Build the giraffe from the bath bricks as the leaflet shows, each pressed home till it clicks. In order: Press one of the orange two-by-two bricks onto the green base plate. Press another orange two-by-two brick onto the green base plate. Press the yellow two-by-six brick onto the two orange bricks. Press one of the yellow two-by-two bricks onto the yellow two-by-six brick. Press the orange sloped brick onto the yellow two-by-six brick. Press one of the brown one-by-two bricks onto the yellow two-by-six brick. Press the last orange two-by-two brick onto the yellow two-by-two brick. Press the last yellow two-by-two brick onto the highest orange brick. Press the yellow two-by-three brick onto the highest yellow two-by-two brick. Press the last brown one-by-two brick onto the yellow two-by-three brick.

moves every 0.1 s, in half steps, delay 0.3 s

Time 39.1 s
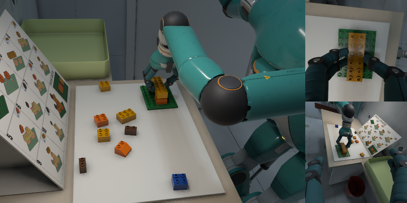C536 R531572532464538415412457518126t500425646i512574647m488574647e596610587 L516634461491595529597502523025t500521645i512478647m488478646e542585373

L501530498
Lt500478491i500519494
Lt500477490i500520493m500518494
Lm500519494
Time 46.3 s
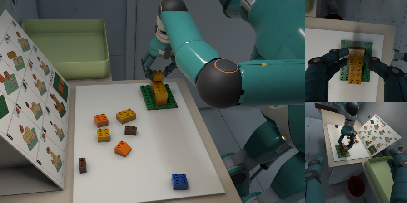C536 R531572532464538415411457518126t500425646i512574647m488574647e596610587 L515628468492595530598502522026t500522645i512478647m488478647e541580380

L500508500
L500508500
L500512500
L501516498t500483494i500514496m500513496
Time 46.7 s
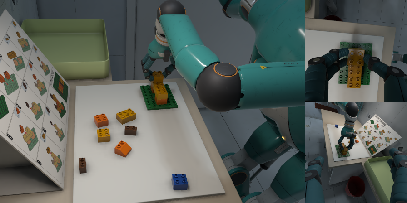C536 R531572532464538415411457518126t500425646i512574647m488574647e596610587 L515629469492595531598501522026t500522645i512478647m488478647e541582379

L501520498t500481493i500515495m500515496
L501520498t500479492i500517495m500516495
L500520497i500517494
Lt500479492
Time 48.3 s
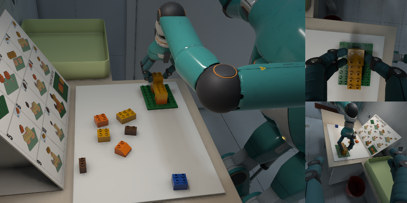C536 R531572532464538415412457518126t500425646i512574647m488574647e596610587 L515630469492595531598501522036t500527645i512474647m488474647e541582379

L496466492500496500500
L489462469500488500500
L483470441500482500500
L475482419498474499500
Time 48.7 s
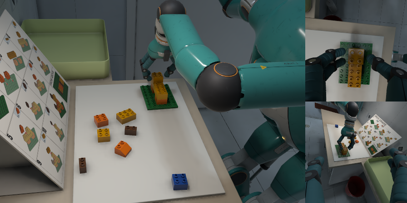C536 R531572532464538415411457518126t500425646i512574647m488574647e596610587 L514626468492595531597501523042t500530645i512471647m488471647e541580379

L471496408498468499500
L472504406500464500500
L470510405500462500500
L469514407498462499500
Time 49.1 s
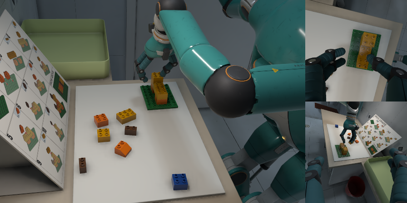C536 R531572532464538415411457518126t500425646i512574647m488574647e596610587 L510622452487595529591501541042t500530645i512471647m488471647e544578366

L471516408498460499500
L471518408498460499500
L471520408498462499500
L470522410500464500500
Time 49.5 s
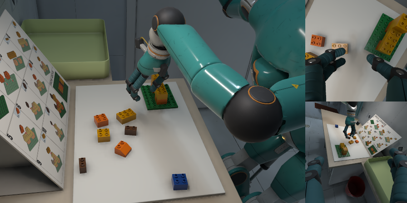C536 R531572532464538415412457518126t500425646i512574647m488574647e596610587 L503625431479595524576500565042t500530645i512471647m488471647e551579352

L471522411500466500500
L473522418500472500500
L476522430498478499500
L483520451498486499500
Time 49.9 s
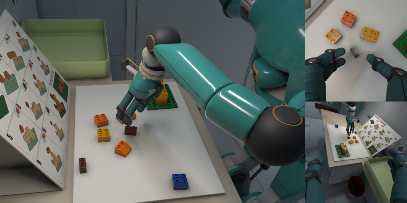C536 R531572532464538415412457518126t500425646i512574647m488574647e596610587 L497630411474595517555500584042t500530645i512471647m488471647e558581342

L489514469500492500500
L495508483
hold
L500500500
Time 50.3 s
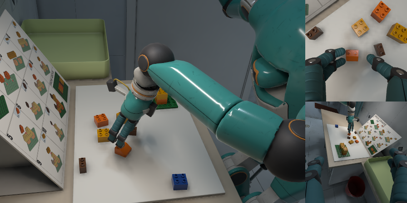C536 R531572532464538415411457518126t500425646i512574647m488574647e596610587 L494634399473595514544500590042t500530645i512471647m488471647e561582338

hold
hold
L500518500t500498500i500502500m500502500
L500534500t500495499i500504499m500504499
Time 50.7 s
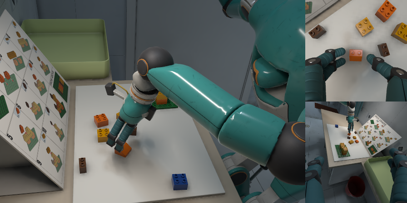C536 R531572532464538415411457518126t500425646i512574647m488574647e596610587 L493634398473595514544500590042t500530645i512471647m488471647e562583338

L500536500t500498500i500501500m500501500
L499528502i500501500m500501500
L499518502
L500506500t500501500
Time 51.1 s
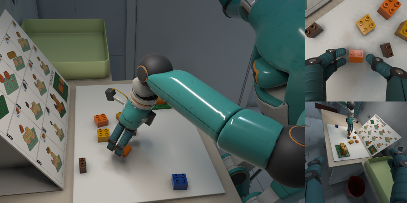C536 R531572532464538415411457518126t500425646i512574647m488574647e596610587 L493639398473595514544500590037t500527645i512473646m488473646e562585338

hold
hold
Lt500496500i500504500m500504500
Lt500493500i500507500m500506500
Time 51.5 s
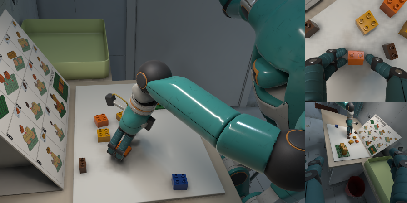C536 R531572532464538415411457518126t500425646i512574647m488574647e596610587 L493641398473595514544500590038t500528645i512473646m488473646e562586338

Lt500494499i500504499m500505499
Lt500486495i500511497m500512497
Lt500484494i500513496m500513496
hold
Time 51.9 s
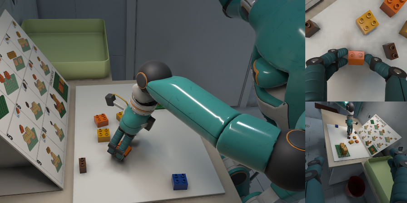C536 R531572532464538415411457518126t500425646i512574647m488574647e596610587 L493641398473595513544500590029t500523645i512477646m488476646e562586338

L500496500t500485495m500512497
L502482504500504500500
L506464512500508500500
L514454534499516502500
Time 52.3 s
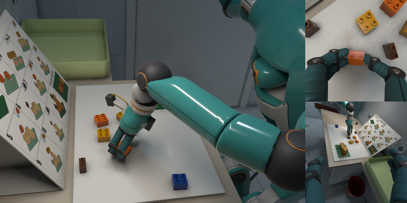C536 R531572532464538415411457518126t500425646i512574647m488574647e596610587 L493641398473595514544500590026t500522644i512478646m488478646e562586338

L522454559499524502500
L530458578498532499500
L536466587498538499500
L538472591500542500500
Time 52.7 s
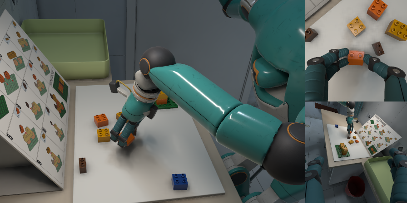C536 R531572532464538415411457518126t500425646i512574647m488574647e596610587 L496632406474595516554501584026t500522644i512478646m488478646e560583340

L538478591500544500500
L538484591500544500500
L538486594500544500500
L537490595500542500500
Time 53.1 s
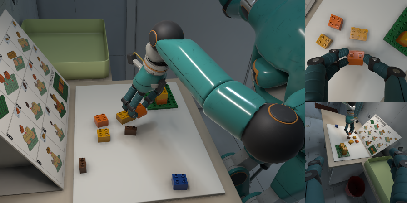C536 R531572532464538415411457518126t500425646i512574647m488574647e596610587 L504626425480595523577501563026t500522644i512478646m488478646e553580349

L535496594502540501500
L533502587502534501500
L529506576500526500500
L521512555500518500500
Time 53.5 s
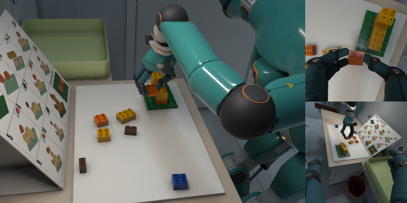C536 R531572532464538415411457518126t500425646i512574647m488574647e596610587 L512624446488595528593502536026t500522644i512478646m488478646e546580362

L513518536500510500500
L505514517
L501508506
hold
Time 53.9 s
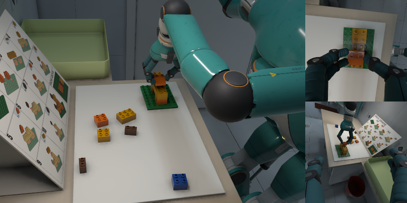C536 R531572532464538415411457518126t500425646i512574647m488574647e596610587 L516626459492595529598502522026t500522644i512478646m488478646e542581372

hold
hold
hold
hold
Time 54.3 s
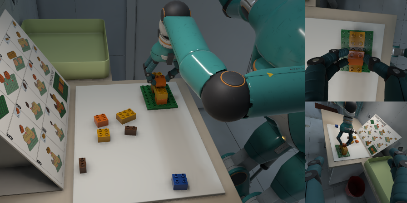C536 R531572532464538415411457518126t500425646i512574647m488574647e596610587 L517627460492595529598502522026t500522644i512478646m488478646e542582372

L499506507
L498510512
L500510510500498500500
L500508503
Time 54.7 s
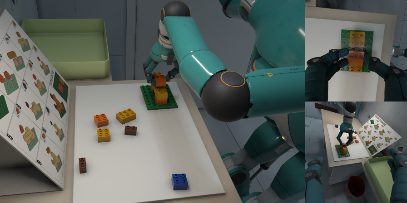C536 R531572532464538415411457518126t500425646i512574647m488574647e596610587 L516628460492595529598502522026t500522644i512478646m488478646e542582373

L500508500
L500508500
L500512500t500484495i500514496m500513496e500498500
L500516500t500482493i500516495m500515495
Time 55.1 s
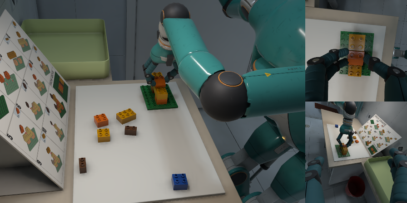C536 R531572532464538415411457518126t500425646i512574647m488574647e596610587 L516630461491595529597502523026t500522644i512478646m488478646e542583374

L501520498t500480492i500517494m500517494
L501520498t500479491i500518494m500518494
hold
hold
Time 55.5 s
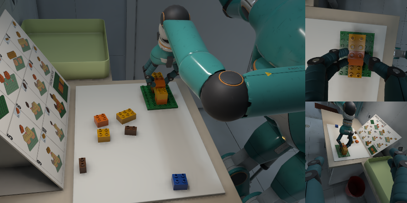C536 R531572532464538415412457518126t500425646i512574647m488574647e596610587 L516631462491595530597502523025t500521644i512479646m488478646e542583373

L500508500t500489497i500509498m500509498
L500500500t500500501i500501500m500501500
L500500500t500501500i500499500m500499500
Lt500502500i500497500m500497500
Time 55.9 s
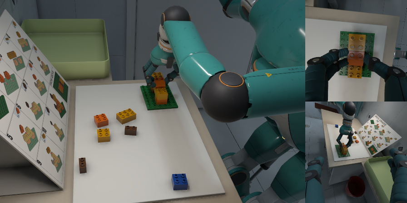C536 R531572532464538415412457518126t500425646i512574647m488574647e596610587 L516631462491595530597502523026t500521644i512478646m488478646e542583373

Lt500503500i500497500m500497500
L500500500t500502500
Li500498500
L500496500t500502500i500498500m500498500
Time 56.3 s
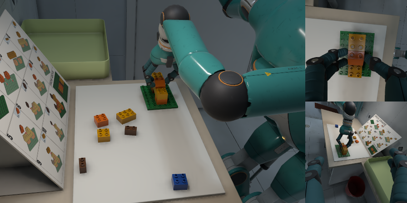C536 R531572532464538415411457518126t500425646i512574647m488574647e596610587 L516631461491595529597502523031t500524645i512476646m488475646e542583373

L500480500t500503500
L498466496500498500500
L488472473500482500500i500499500m500499500
L477486446500464500500
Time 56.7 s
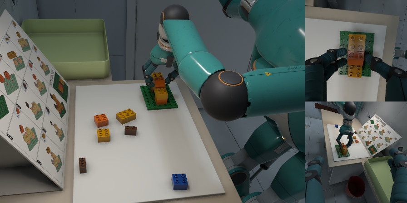C536 R531572532464538415411457518126t500425646i512574647m488574647e596610587 L516629461491595529597502523036t500527645i512473646m488473646e542582374

L471496431500452500500
L470502428500444500500
L471506431501440498500
L472508435501438498500
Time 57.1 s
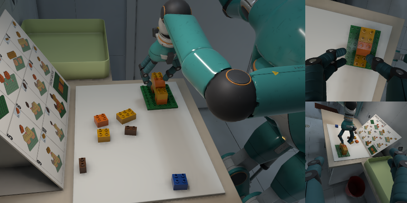C536 R531572532464538415411457518126t500425646i512574647m488574647e596610587 L512625452485595526590502544038t500528645i512473646m488473646e544579366

L473508438500438500500
L473510438500438500500
L471512434501438498500
L471516434501440498500
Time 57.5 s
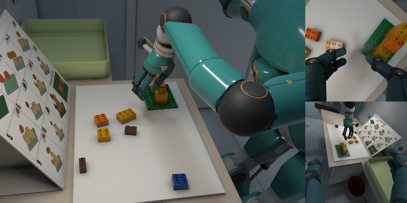C536 R531572532464538415412457518126t500425646i512574647m488574647e596610587 L506626437475595518561501579038t500528645i512473646m488473646e548579358

L473520438500448500500
L477522446500458500500
L483522461500470500500
L490522477500482500500
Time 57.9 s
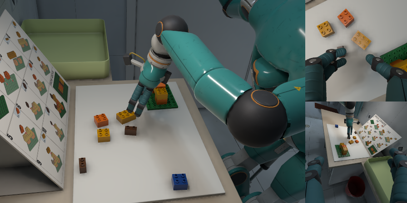C536 R531572532464538415412457518126t500425646i512574647m488574647e596610587 L500630422470595506521500598038t500528645i512473646m488473646e551580352

L496514489
hold
hold
L499500502
